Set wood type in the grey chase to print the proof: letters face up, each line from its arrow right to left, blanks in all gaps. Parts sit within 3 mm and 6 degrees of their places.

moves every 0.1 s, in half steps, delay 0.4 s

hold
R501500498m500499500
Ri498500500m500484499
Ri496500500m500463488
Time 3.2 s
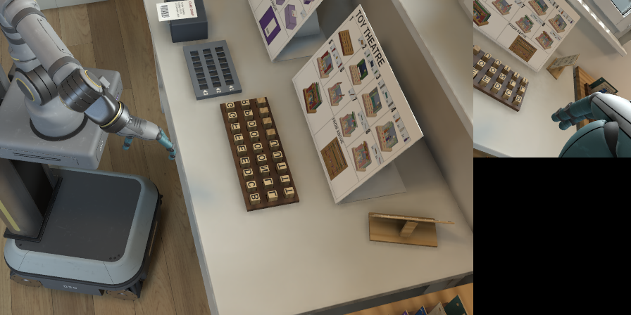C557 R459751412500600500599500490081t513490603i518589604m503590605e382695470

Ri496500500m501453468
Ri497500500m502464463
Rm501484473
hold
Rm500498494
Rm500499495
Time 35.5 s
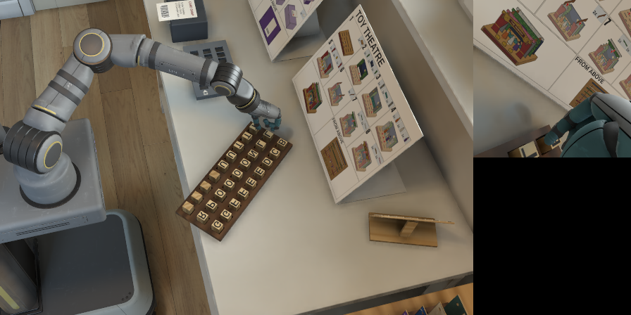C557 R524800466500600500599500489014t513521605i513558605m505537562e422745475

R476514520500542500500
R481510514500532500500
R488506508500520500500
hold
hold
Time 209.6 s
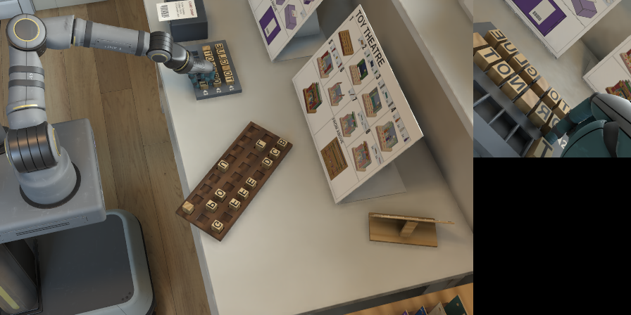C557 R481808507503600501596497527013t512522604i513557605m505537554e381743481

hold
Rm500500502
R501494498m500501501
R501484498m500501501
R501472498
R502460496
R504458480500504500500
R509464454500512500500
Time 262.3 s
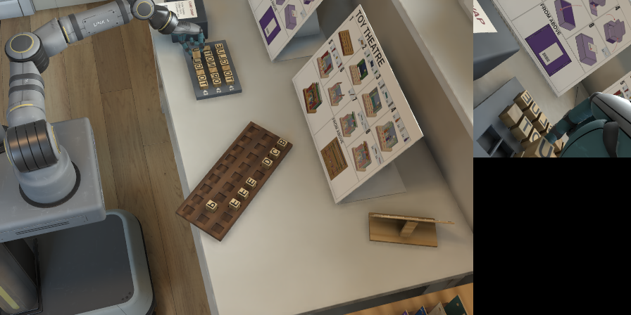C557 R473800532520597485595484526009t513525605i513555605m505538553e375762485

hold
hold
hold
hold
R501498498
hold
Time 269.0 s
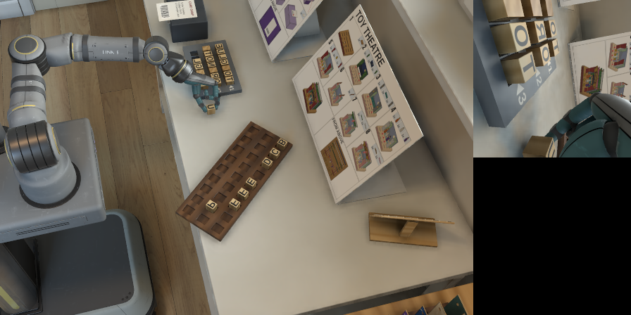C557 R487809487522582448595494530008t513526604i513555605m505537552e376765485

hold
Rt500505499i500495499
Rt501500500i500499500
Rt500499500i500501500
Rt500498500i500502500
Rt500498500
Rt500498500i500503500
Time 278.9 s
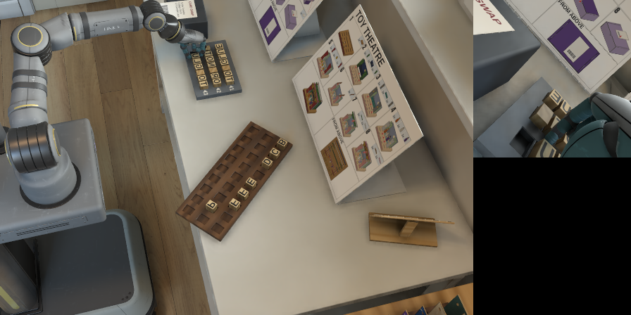C557 R473808534502600501596498528013t512523604i512558605m506538553e380754484

Rm500500502
Rm500500502
Rm500500502
hold
R501498498
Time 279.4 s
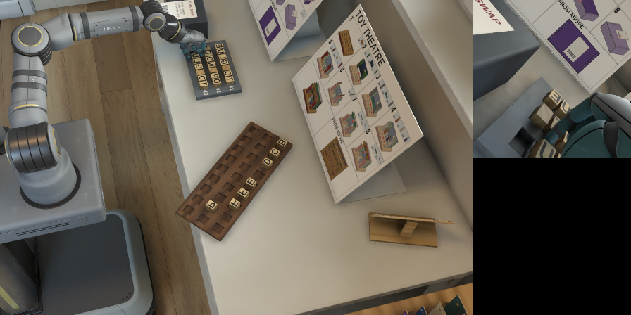C557 R473808534502600501596498528015t512521604i512559605m506536560e380754484

R502488496
R502478496
R502466494
R505460489500502500500
R514462467500508500500e499486497
R525470441499516502500e497488497
R536482411499522502500e499488497
R543490388499526502500e502486496
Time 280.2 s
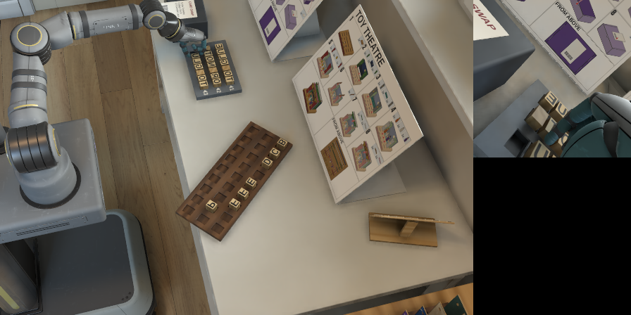C557 R473805534502600501596498528014t513520604i512558605m506536562e380753484

R550496373500528500500e508486497
R552498368500530500500e514486497
R553500366500530500500e520486498
R552500363499530502500e529486499
R552500363499530502500e535488500
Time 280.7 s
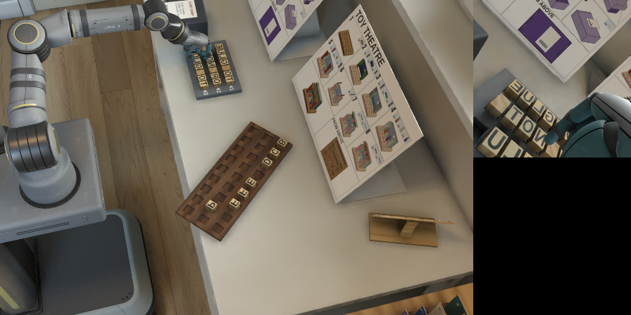C557 R478800522501600501598499518014t513520604i512558605m506536562e380750483

R552500363499530502500e541488500
R554500364500530500500e548490499
R554500364498530499500
R553500366498530499500
R551500365499530502500
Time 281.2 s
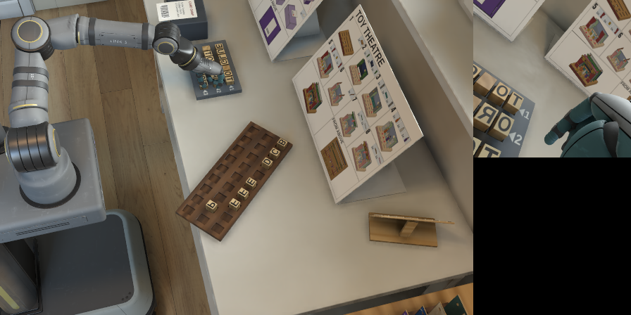C557 R488800496501600501600499498014t513520604i512558605m506536562e384747483

R551498365499530502500e571496491
R552498363500530500500e576500489
R552500363500530500500
R552500363500530500500
R552504363500530500500
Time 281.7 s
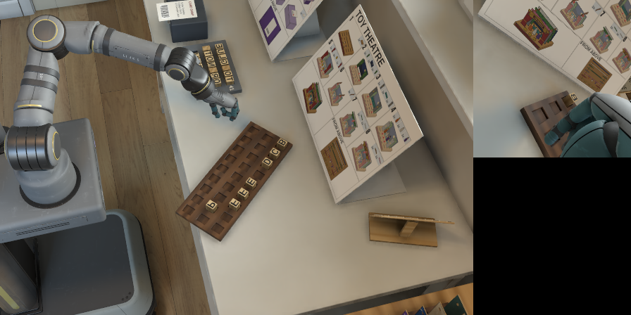C557 R499800470501600500598499478014t513520604i512558605m506536562e395744482

R551510370498530499500e589514470
R541516394498526499500e574520475
R529518421498520499500
R517514455500514500500
R508508477
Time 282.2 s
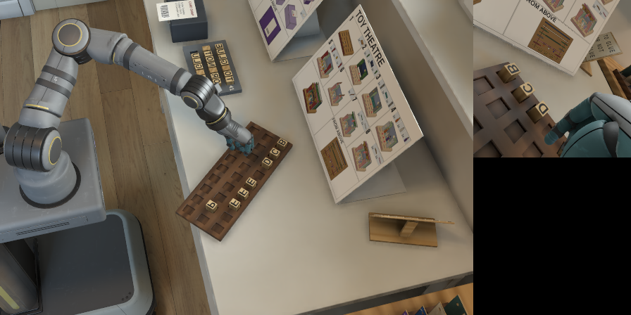C557 R509800444500600501591500459014t513520604i512558605m506536562e411743479

hold
hold
R501500498
hold
R501502498t500499500i500501500
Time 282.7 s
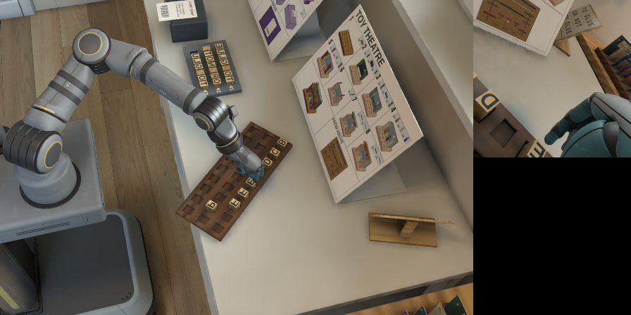C557 R515803429500600500585500447014t513520604i512558605m506536562e421746475

R507508494
R511514489500502500500
R513518490
R508520492
R503516497
R501512498
R501508498
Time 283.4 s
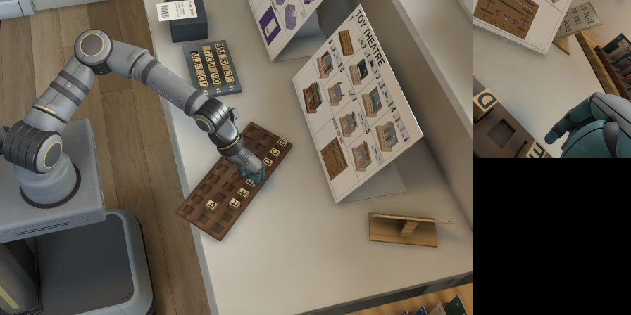C557 R515804429500600500585500447016t513520604i512559605m506536562e423747475

hold
hold
hold
hold
Rt500504500i500495500
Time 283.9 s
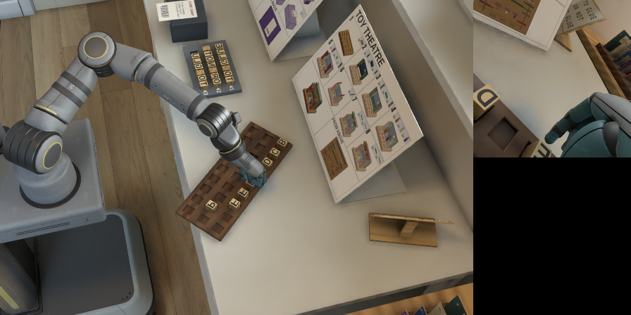C557 R517807428500600500584500446016t512520604i512559605m506536562e424748475

hold
Rt500504500i500494500
Rt500504500i501494500
Rt500501500i500497499
Rt501505499i501494498m500500499
Rt501509498i502491497m500500497
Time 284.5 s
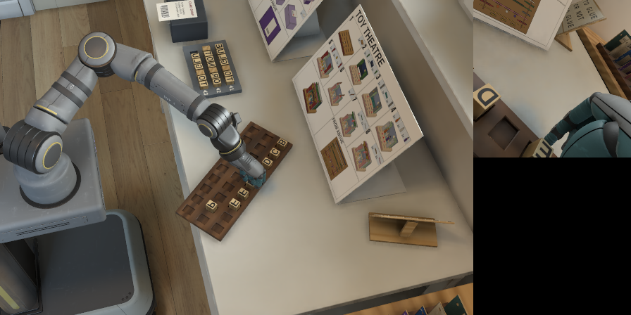C557 R517807428500600500584500446011t513522604i512556605m506536562e424748475

Rt501511497i502490497
R500494500t501512497m500500497
R500484500t501511497i501490497m500500497
R500470500
R498454504m500500497
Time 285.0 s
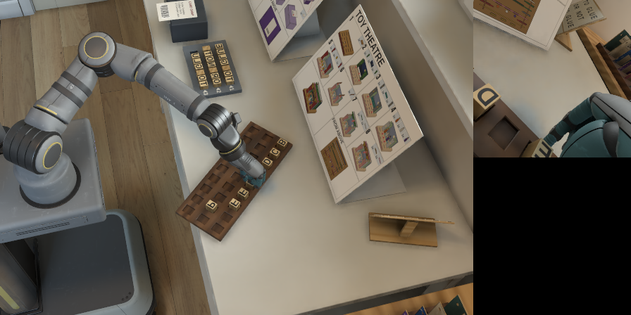C557 R517807428500600500584500446009t513523604i513553605m506536560e424748475

R493450521500496500500e479490508
R482458547496490498500
R469474578494482498500m500500498
R456486608493476497500
R448494628493472497500e403506539
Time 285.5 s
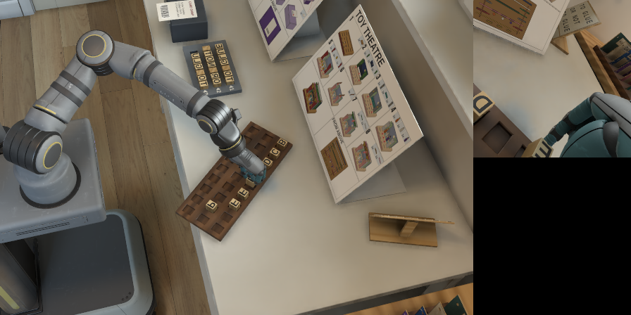C557 R516803428500600500584500446009t513524604i513553605m506536556e423747474

R444498637493470497500m500501499e397514537
R444500641493470495500
R443500643493470495500
R443500643492470494500
R442498642491468496500e412526513
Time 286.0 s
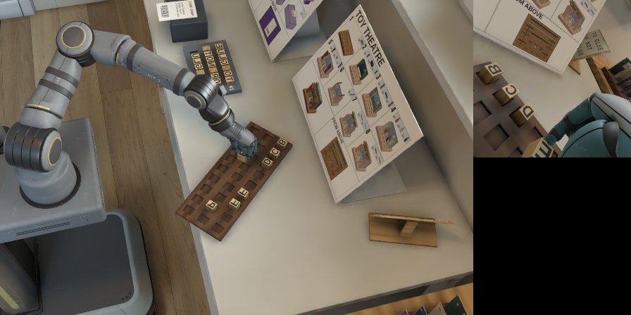C557 R509798446503600496591496458009t513524604i513553605m506536554e411746480

R442498642491468496500e423530508
R442500642493470497500e429530504
R443500643493470497500e436528501
R443500643493470497500e448526500
R444500641493468495500e457526499
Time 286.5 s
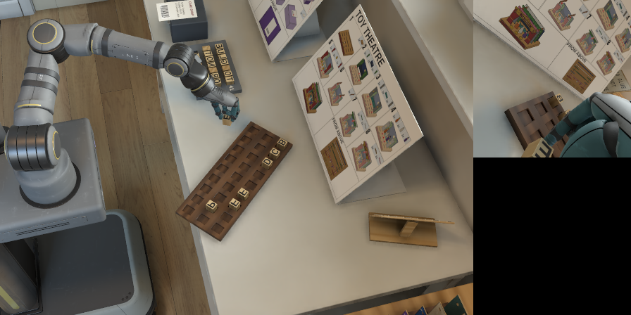C557 R499798471507599492597491476009t513524604i513553605m506537553e392750484

R442500641493468495500e463528500
R442500641493470495500
R442500642493470495500
R442502642493470497500
R443506643493468497500e503526503
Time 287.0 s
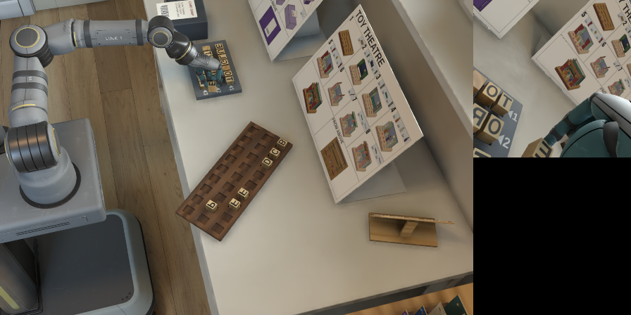C557 R487798502513598488599487499009t513524604i513553605m506537553e380756485

R449510626493472497500
R461514596495476496500
R474514561497482497500
R487508531
hold
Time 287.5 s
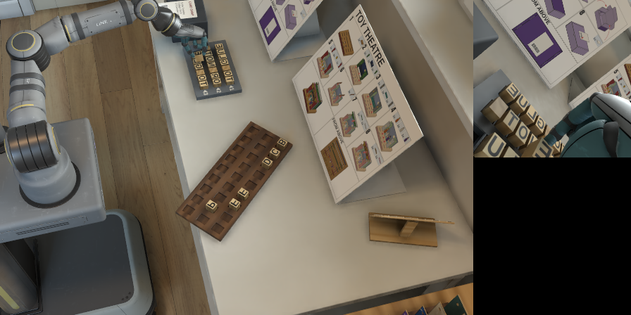C557 R475798530518597486597485520009t513524604i513553605m506537553e376760485

hold
hold
hold
R503510497
R503520497500502500500
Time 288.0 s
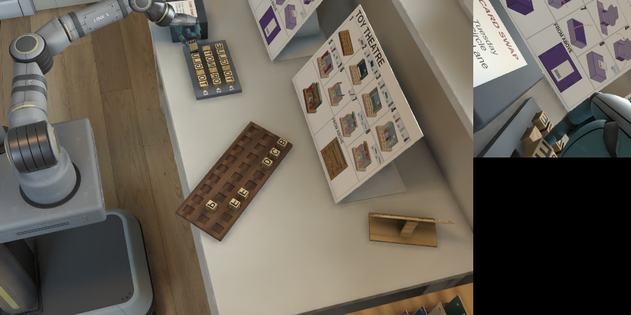C557 R471800540522597486594483529009t513524604i513553605m506537553e377763486

R503524497
R503522497
R500518500
R497514501501500503500
R500512500508500512500
R504512495515500522500
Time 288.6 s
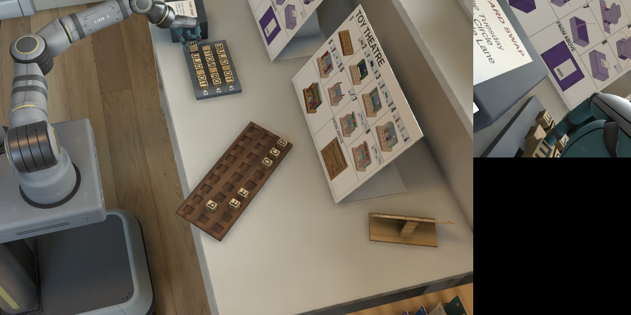C557 R471803540522597485594483529009t513524604i513553605m506537553e377764486

R511514489523500532500
R514516488526500537500
R510512491521500528500
hold
R503502497506500507500
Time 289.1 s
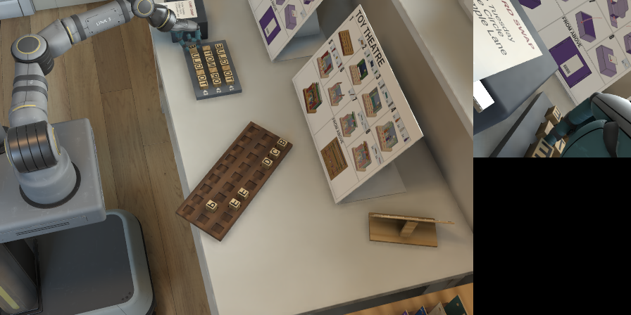C557 R471806540519597487595486528009t513524604i513553605m506537553e378764486

hold
hold
hold
Rt501505499i501495499
Rt500501500i500499500
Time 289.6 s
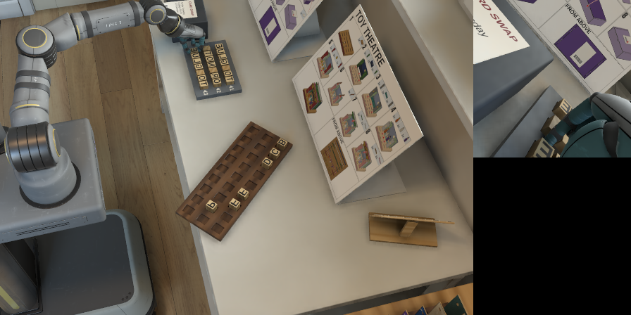C557 R472808539501600500596499527009t512524604i513554605m506537553e382756485

Rt500499500i500501500
Rt500498500i500502500
Rt500498500i500502500
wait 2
Ri500501500m500499502
hold
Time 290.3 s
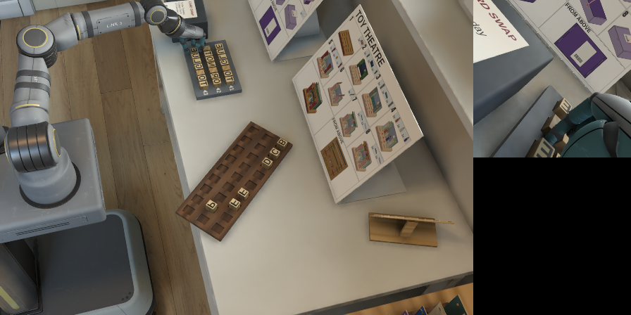C557 R472808539500600500596500527012t512522604i513556605m506537553e382756485

Rm500500502
Ri500501500
Ri500502500
hold
hold
R501488498
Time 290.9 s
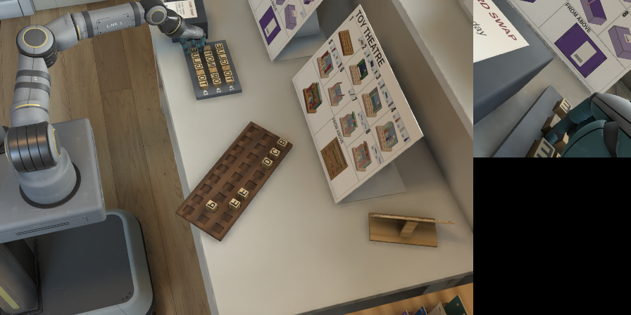C557 R472808539500600500596500527013t512521604i513557605m506537555e382756485

R501478498i500502500
R503464497e503492499
R508458492500502500500i499500500m500499503
R524460473500510500500i500499500m500500505
R545468450499518502500
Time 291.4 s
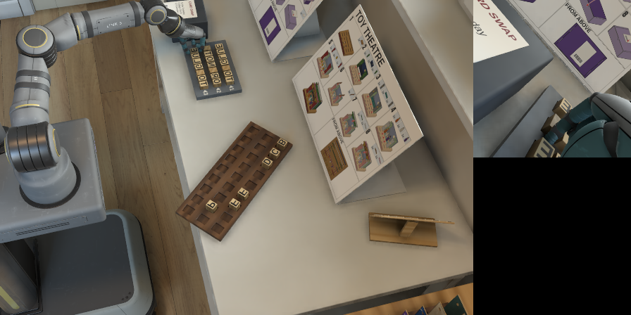C557 R472808539500600500596500527014t512521604i513558605m506537555e382756485

R571478426499526502500m499500504
R587490407500532500500e544500504
R599496396500536500500e553506503
R602498389500536500500m500500501e560508502
R604498388500536500500e568508499
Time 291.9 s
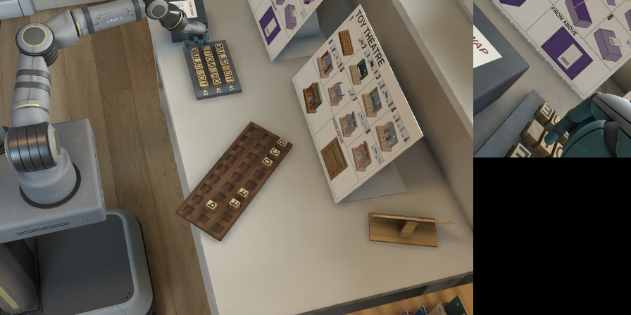C557 R475801536500600500597500523014t512521604i513558605m506537559e384754485

R604500388500538500500
R604500388500538500500
R604500388500538500500
R602500387500536500500
R602500387500536500500e596516474
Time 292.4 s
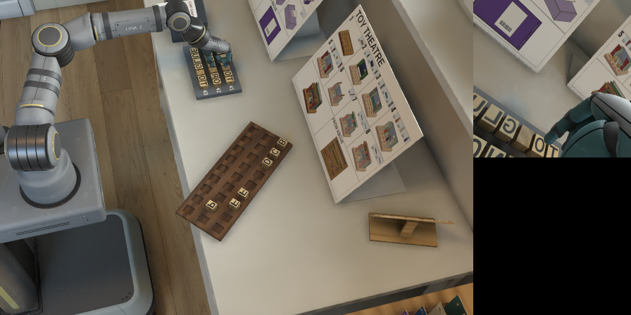C557 R493800517500600500600500501014t512521604i513558605m505536562e394754486

R604498388498536499500e600518464
R604498388499538497500e606520456
R604502388501538498500e607520443
R599504390501536498500e609520433
R582506409500530500500e592518433
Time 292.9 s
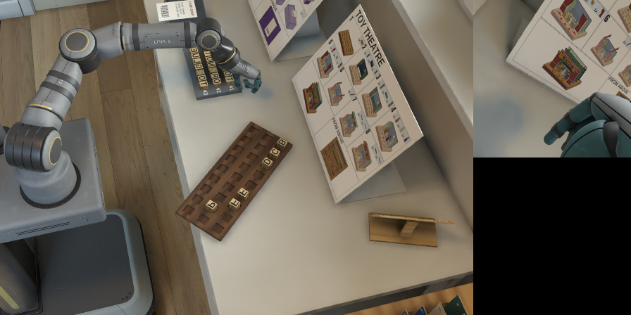C557 R514800496499600500597501476014t512521604i513558605m505536562e411756483

R559506434500524500500e567516444
R532504461500516500500
R515502480
hold
hold
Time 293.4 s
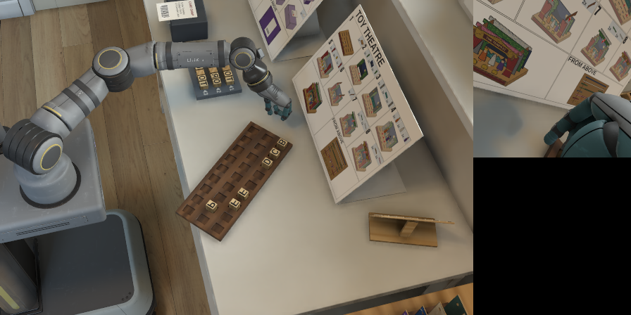C557 R532800477500600500589500455014t512521604i513558605m505536562e432759472

hold
hold
hold
hold
R500498500
hold
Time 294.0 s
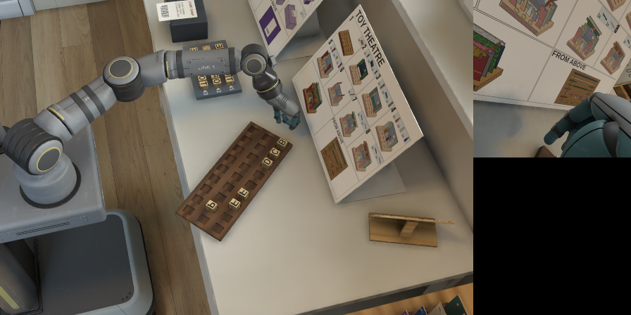C557 R538801470500600500585500447014t512521604i513558605m505536562e437761467

hold
R500500500
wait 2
R502512501t501505500i500495500
R504526502
R504536502i500495500
R502538501t500504500i500495500
R501534498t500504500i500495500
R501528498i501495500
R501524498t500504500
R499520497t500501499i500497499
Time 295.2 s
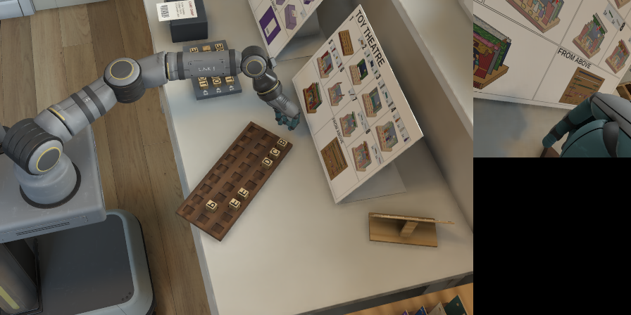C557 R538804471500600500585500447007t513525604i513554605m505536562e438762467

R492514488t500506499i500493498m500500499
R488510477t500499500i500499500m500500501
R488506471500502500500t500503499i500497499m500500499
R494504467500506500500t500506498i501495498m500500498
R500500459500510500500t500499500i500501500m500501500
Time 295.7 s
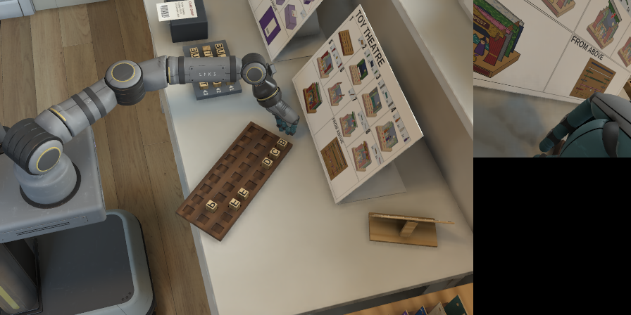C557 R538809471499600500585500447000t513530604i514548606m505536562e438765468

R504500445500514500500t500501500i500499500
R505500432500518500500t500505498i501495498m500500498e508504491
R505500432500520500500t500505499i501495499e509506489
R503500442500518500500t499501500i500499500e508508491
R504498456500514500500m500500497
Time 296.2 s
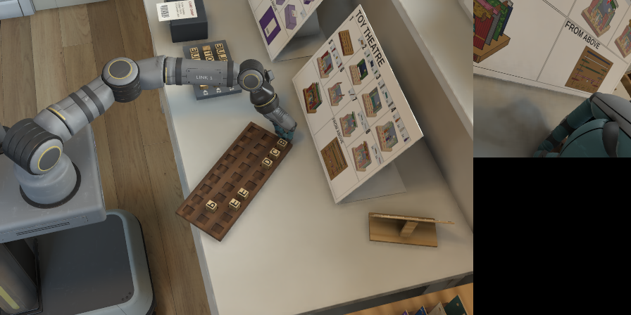C557 R537811466500600500584500445000t514533603i514543604m505536561e436764470

R505496474t499502500
R506492492
R508480501
R508462506
R507436505t499499501i499504501m500500505
